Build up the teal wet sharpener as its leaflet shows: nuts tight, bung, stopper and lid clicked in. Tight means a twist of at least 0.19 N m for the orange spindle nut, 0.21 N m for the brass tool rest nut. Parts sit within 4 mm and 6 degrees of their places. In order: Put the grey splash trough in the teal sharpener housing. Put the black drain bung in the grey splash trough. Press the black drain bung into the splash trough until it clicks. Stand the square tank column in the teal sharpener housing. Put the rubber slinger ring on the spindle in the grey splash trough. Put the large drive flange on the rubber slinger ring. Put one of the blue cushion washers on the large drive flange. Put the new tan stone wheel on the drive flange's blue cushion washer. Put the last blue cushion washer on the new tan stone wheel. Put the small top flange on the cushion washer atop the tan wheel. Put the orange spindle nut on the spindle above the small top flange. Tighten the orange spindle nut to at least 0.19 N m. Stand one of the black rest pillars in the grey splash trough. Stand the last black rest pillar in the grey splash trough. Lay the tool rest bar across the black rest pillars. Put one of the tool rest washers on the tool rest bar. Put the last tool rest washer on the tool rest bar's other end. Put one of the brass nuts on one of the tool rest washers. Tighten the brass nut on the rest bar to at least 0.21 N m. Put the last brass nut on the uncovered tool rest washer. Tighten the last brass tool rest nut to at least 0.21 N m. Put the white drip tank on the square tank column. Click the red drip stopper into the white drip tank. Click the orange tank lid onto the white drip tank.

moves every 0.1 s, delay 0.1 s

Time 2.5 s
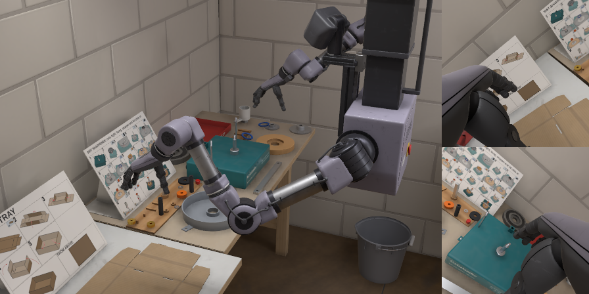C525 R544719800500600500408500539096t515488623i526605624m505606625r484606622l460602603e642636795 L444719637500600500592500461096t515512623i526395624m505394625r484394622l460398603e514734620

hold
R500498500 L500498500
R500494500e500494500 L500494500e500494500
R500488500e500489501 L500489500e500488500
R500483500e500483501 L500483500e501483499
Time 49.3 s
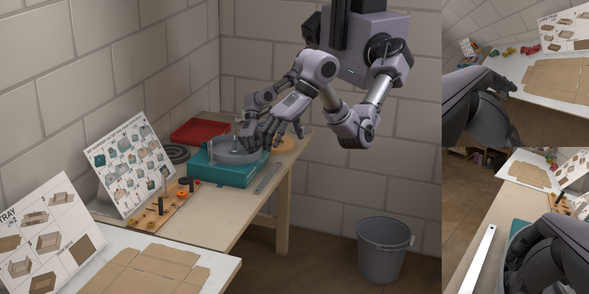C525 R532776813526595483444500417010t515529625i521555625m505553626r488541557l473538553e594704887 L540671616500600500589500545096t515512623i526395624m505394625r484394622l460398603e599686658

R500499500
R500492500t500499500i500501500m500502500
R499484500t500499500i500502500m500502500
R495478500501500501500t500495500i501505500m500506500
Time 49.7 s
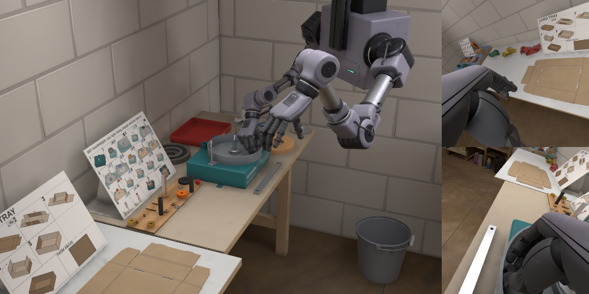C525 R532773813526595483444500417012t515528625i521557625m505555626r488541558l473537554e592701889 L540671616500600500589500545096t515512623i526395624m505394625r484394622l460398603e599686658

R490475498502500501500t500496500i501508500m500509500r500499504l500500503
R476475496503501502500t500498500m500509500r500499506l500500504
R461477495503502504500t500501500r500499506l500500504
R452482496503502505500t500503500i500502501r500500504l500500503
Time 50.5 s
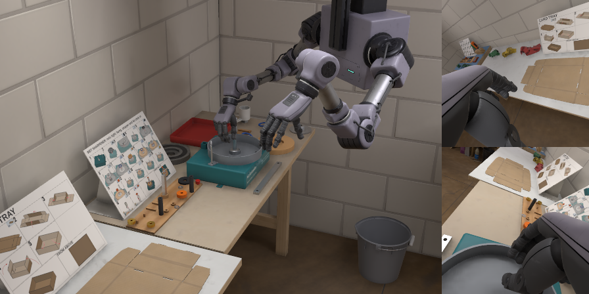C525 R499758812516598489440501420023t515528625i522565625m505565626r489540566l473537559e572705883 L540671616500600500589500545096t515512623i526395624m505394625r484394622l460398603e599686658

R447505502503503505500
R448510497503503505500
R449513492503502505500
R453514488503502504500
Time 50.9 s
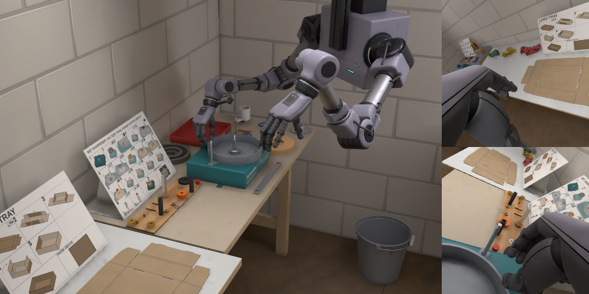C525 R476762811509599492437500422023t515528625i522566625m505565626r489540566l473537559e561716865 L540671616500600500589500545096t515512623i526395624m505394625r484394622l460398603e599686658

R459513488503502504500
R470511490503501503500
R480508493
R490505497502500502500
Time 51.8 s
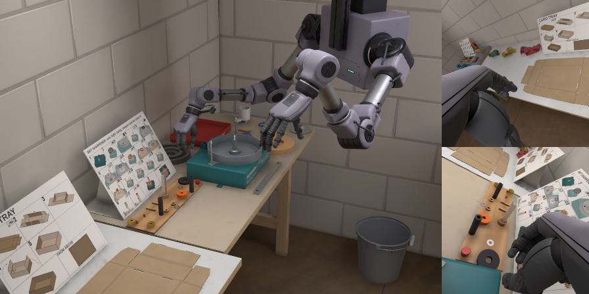C525 R461767807505600496436500423023t515528625i522566625m505565626r489540566l473537559e551719848 L540671616500600500589500545096t515512623i526395624m505394625r484394622l460398603e599686658

Rt500484502i502518503m500485485
Rt500470501i502528502m500479468
Rt501467498i503532498m500483456
Rt501475496i502522496m500492468
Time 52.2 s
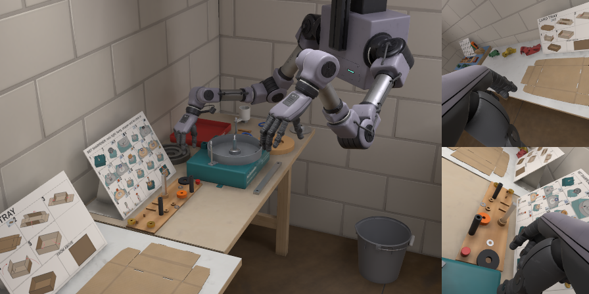C525 R461767807505600496436500423053t515501626i525594628m505544594r489540566l473537559e551719848 L540671616500600500589500545096t515512623i526395624m505394625r484394622l460398603e599686658

Rm500500482
Rm500501493
hold
Rt500499500
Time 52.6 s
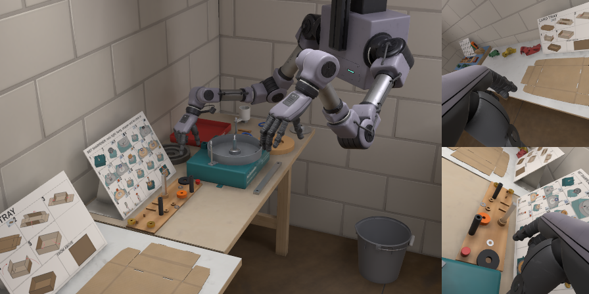C525 R461767807505600496436500423069t515488623i526602626m505544574r489540566l473537559e551719848 L540671616500600500589500545096t515512623i526395624m505394625r484394622l460398603e599686658

hold
B501501503
B505504516
B510508534
B515512548
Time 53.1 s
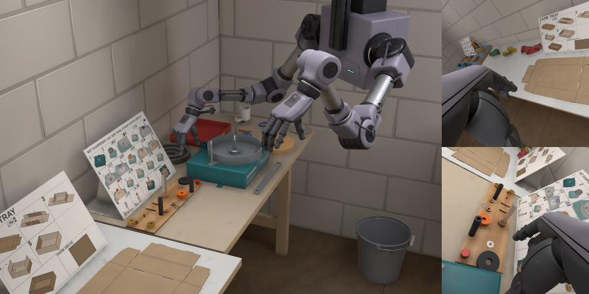C525 R459767797505600497439500421070t515488623i526602626m505544574r489540566l473537559e547719842 L547671610500600500587500549096t515512623i526395624m505394625r484394622l460398603e603686655

B517514553
B515512547
B509507531
hold
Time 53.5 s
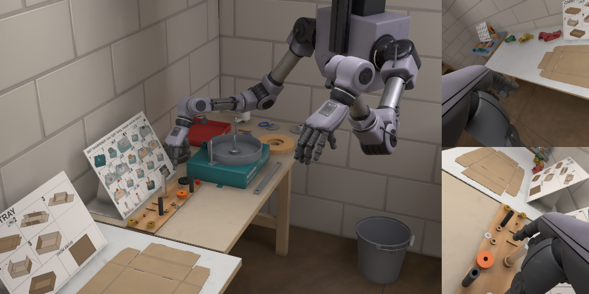C525 R455767769505600497450500414070t515488623i526602626m505544574r489540566l473537559e536719824 L566670594500600500580500560096t515512623i526395624m505394625r484394622l460398603e617686646

hold
hold
hold
hold
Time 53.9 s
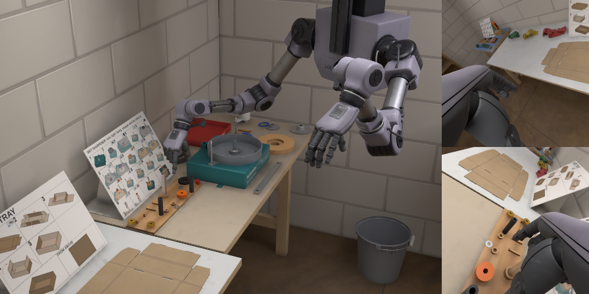C525 R455767768505600497450500413070t515488623i526602626m505544574r489540566l473537559e536719824 L567671594500600500580500561096t515512623i526395624m505394625r484394622l460398603e617686646

hold
R490499497501501501500i500501500
R478498494501501502500t500504501i500497500
R469497490501501503500t500507501i500494500
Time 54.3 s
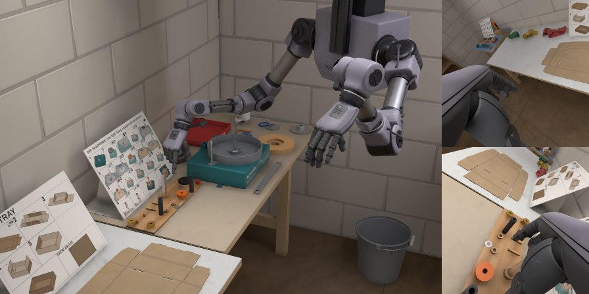C525 R452767767504600498450501414070t515488623i526602626m505544574r489540566l473537559e533718820 L567671594500600500580500561096t515512623i526395624m505394625r484394622l460398603e617686646

R467497491502502503500t500510501i499491500
R473498492502502503500t500511501i499490500
R480498494t500511500i499490500
R490500497t500511500i499489500
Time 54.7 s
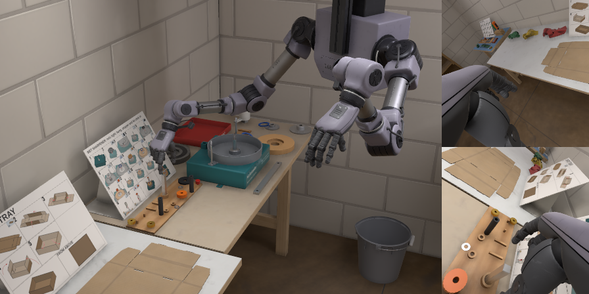C525 R440766763501600500448500415053t515500625i524591626m505544574r489540566l473537559e526714810 L567671594500600500580500561096t515512623i526395624m505394625r484394622l460398603e617686646

Rt500511500i499489500
Rt500511500i499489500
Rt500511500i499489500
Rt500509500i499489500
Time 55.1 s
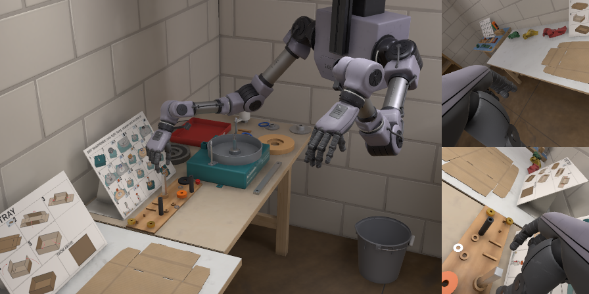C525 R438766763500600500448500415032t515513625i523577626m505544574r489540566l473537559e525714809 L567671594500600500580500561096t515512623i526395624m505394625r484394622l460398603e617686646

Rt500508500i500494500
Rt500508500i500496500
Rt500507499i499489498m500500499r500500499
Rt500499500i500499500m500499500r500500501
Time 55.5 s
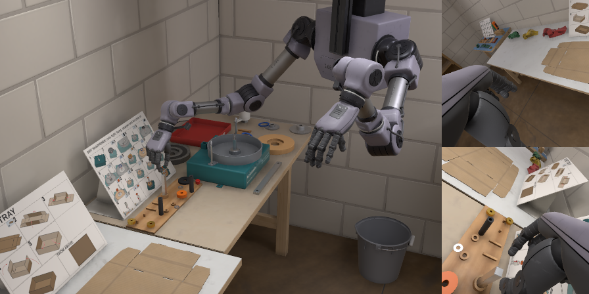C525 R438766763500600500448500415016t515524624i522567626m505544574r489540566l473537559e525714809 L567671594500600500580500561096t515512623i526395624m505394625r484394622l460398603e617686646

R500501500t499500500i500501500m500500501r500500501
R500503500t499500500m500500501r500500501
R500504500
R500504500500501500500
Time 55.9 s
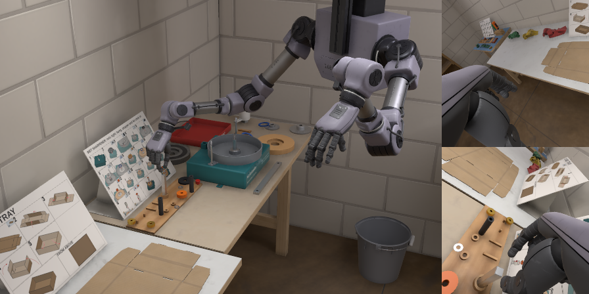C525 R438767763500600500448500415016t515524624i522567626m505543575r489540567l473537559e525714809 L567671594500600500580500561096t515512623i526395624m505394625r484394622l460398603e617686646

R500504500
R501504500
R500503500
R500504500
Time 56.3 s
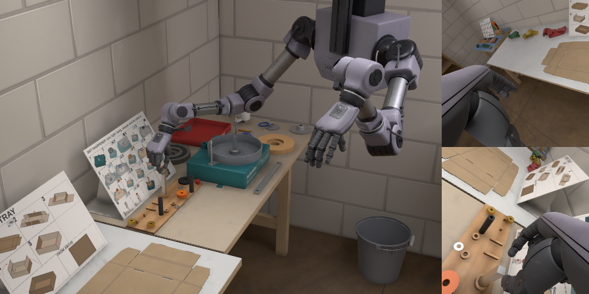C525 R438768763500600500447500415016t515525624i522568626m505543575r489540567l473537559e526714809 L567671594500600500580500561096t515512623i526395624m505394625r484394622l460398603e617686646

R500504500
R500505500
R500511500
R500516499
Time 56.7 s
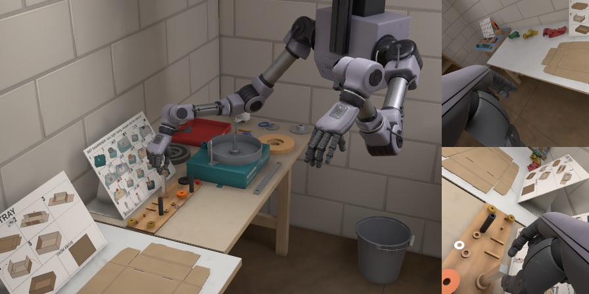C525 R438770763500600500447500415016t515525624i522568626m505543575r489540567l473537559e525714808 L567671594500600500580500561096t515512623i526395624m505394625r484394622l460398603e617686646

R501517499500501500500
R500514500
R500510501
R500506500
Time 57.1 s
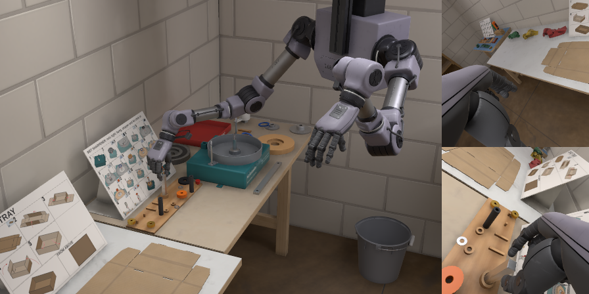C525 R438777763501600500447500415016t515525624i522568626m505543575r489540567l473537559e525714806 L567671594500600500580500561096t515512623i526395624m505394625r484394622l460398603e617686646

hold
hold
hold
hold
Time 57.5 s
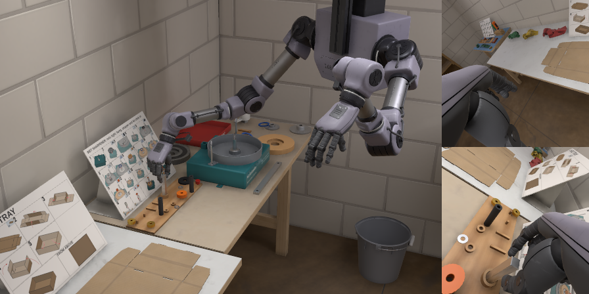C525 R438778763500600500447500415016t515525624i522568626m505543575r489540567l473537559e525714806 L567671594500600500580500561096t515512623i526395624m505394625r484394622l460398603e617686646

Rt501502500i500498500
Rt500505500i499495500
hold
Rt500504500i500494500
Rt500504500i499494500
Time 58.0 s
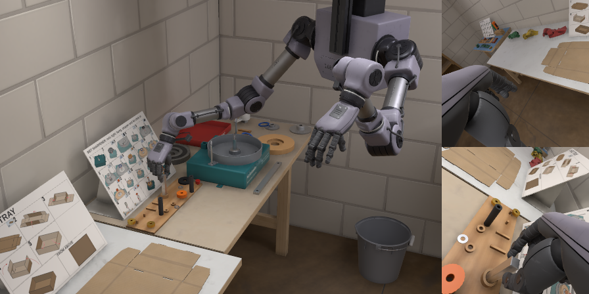C525 R438778762500600500447500415009t515529624i522562626m505543575r489540567l473537559e525714806 L567671594500600500580500561096t515512623i526395624m505394625r484394622l460398603e617686646

Ri499494500
Rt500503500i499494500
Rt500504500i499494499
Rt501503499i500495498m500500499r500500499
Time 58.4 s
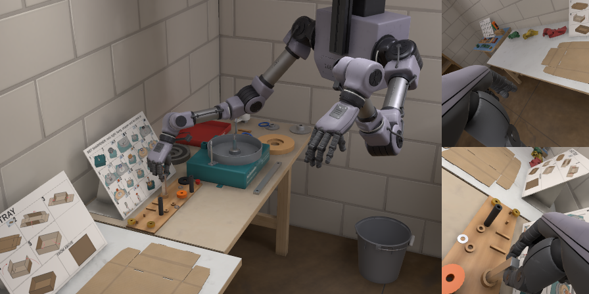C525 R438778762500600500447500415004t515532625i521557626m505543575r489540567l473537559e525714806 L567671594500600500580500561096t515512623i526395624m505394625r484394622l460398603e617686646

Rt501509497i499491496m500500497r500500497l500501499
Rt502514495i499487494l500500497
Rm500500497r500500497
R499498500t503514496i499487495m500500497r500500497l500500498
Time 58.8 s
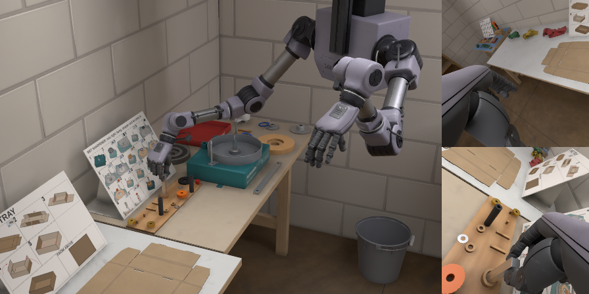C525 R438778763500600500447500415002t514533624i521556625m505544572r489540564l473537557e525714806 L567671594500600500580500561096t515512623i526395624m505394625r484394622l460398603e617686646

R499492500m500500497r500500497l500500498
R500485500500499501500m500500497r500500497l500500498
R501482501500497500500
R501482504500493500500i499486494m500500497r500501497l500501498
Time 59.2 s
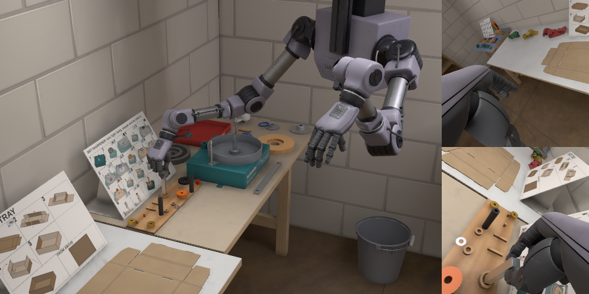C525 R439773763500600500448500414001t514534624i521556626m505544568r489540560l473537554e526714808 L567671594500600500580500561096t515512623i526395624m505394625r484394622l460398603e617686646

R503479509500488500500
R507478515500484500500m500500497r500501497l500501498
R510479522500481499500
R512481528500480499500t504513496m500501497r500501498l500501498
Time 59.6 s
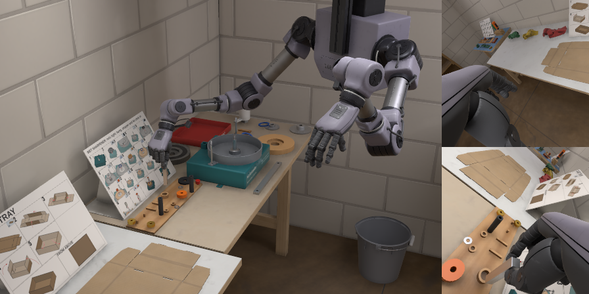C525 R441764768499600500468500405001t513533624i521556625m505544565r488541557l473539552e523712816 L567671594500600500580500561096t515512623i526395624m505394625r484394622l460398603e617685646

R514482532500481499500
R516484534500481499500
R517485536499480499500
R518486537499480499500
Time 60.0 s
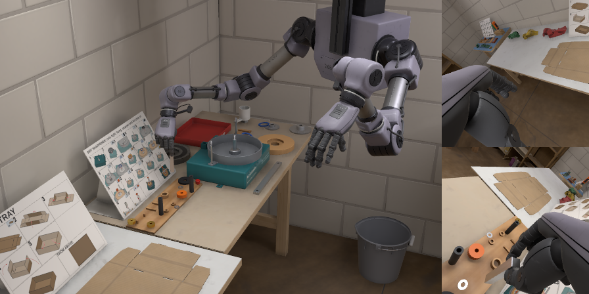C525 R447757783499600500496500400002t514533624i521556625m505545563r488542556l472539551e522707831 L567671594500600500580500561096t515512623i526395624m505394625r484394622l460398603e617685646

R519487539500481499500
R519487540500480499500
R519487540500480499500
R520487540500480499500
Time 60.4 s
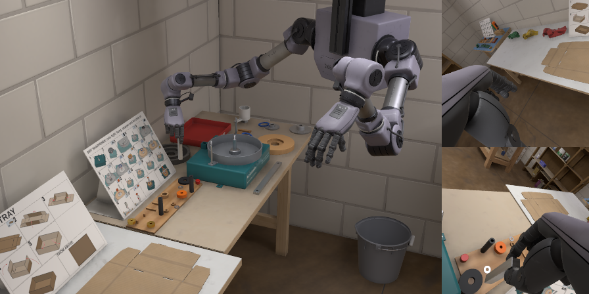C525 R455751799499600500525500403002t514533624i521556625m505545563r488542556l472539551e523698846 L567671594500600500580500561096t515512623i526395624m505394625r484394622l460398603e617685646

R520488540500481499500
R520488541500480498500
R520489539500480498500
R521490538501480498500
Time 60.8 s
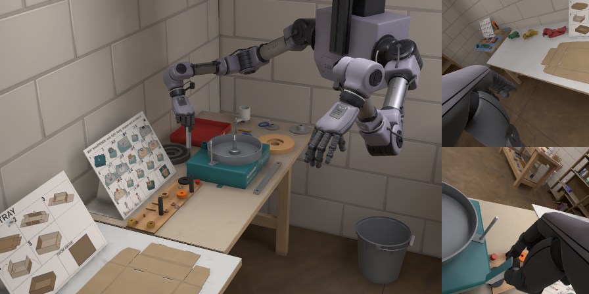C525 R464746816500600500552500414002t514533624i521556625m505545563r488542556l472539551e524688858 L567671594500600500580500561096t515512623i526395624m505394625r484394622l460398603e617685646

R520491537501481498500
R520493535500481498500
R519497533500480499500
R518503528500481499500
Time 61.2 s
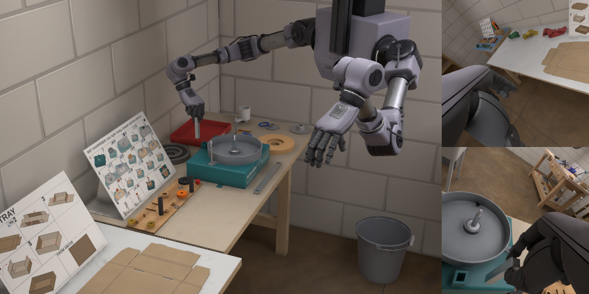C525 R472744831501600501574500432002t514533624i521556625m505545563r488542556l472539551e525677866 L567671594500600500580500561096t515512623i526395624m505394625r484394622l460398603e617685646

R515509520500484500500
R511514514499487501500
R505516507499492501500t505514496r500501500l500501500
R502514502
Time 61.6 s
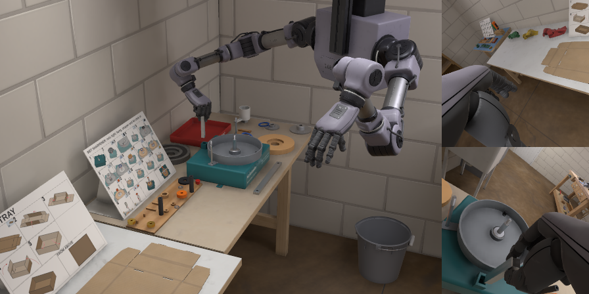C525 R476750837500600500585500448002t514533624i521556625m505545563r488543556l472540551e527678867 L567671594500600500580500561096t515512623i526395624m505394625r484394622l460398603e617686646

R500508499
hold
hold
R500500500
hold
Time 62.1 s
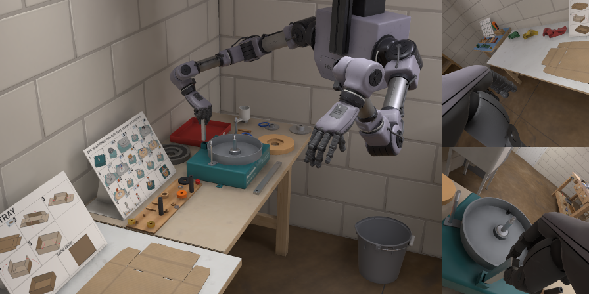C525 R476751837500600500585500448002t515533624i521556625m505545563r488543556l472540551e527680866 L567671594500600500580500561096t515512623i526395624m505394625r484394622l460398603e617686646

R500501500500501500500
R500501500500503500500
R501501500500504500500
R500500500500504500500
R500500500500503499500
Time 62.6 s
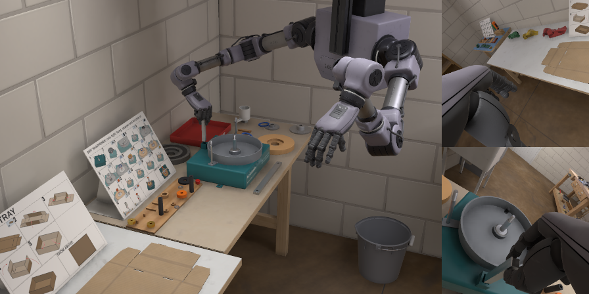C525 R476752837500600500583500444002t515533624i521556625m505545563r488543556l472540551e527679867 L567671594500600500580500561096t515512623i526395624m505394625r484394622l460398603e617686646

R500501500499503499500
R501501500499503500500
R500502500500503500500
R500504500
